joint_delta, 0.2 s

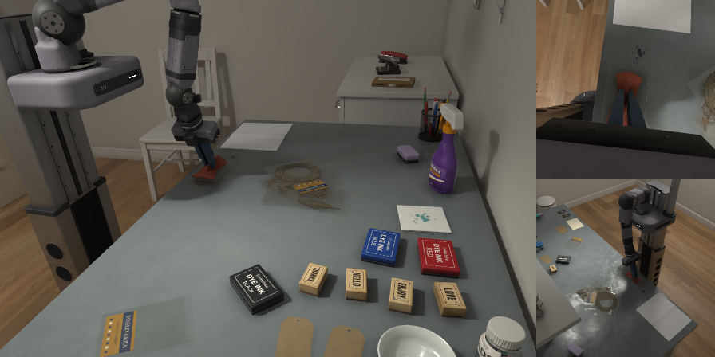R joints -28 63 131 141 32 -24, 274 219 29, 1 39 -92, 100 -2 1, 8. Torso joints 913. Camera 801 -756 530, -29 84 -46, 95 30 -6

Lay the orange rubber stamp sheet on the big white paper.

R495505493505495502496
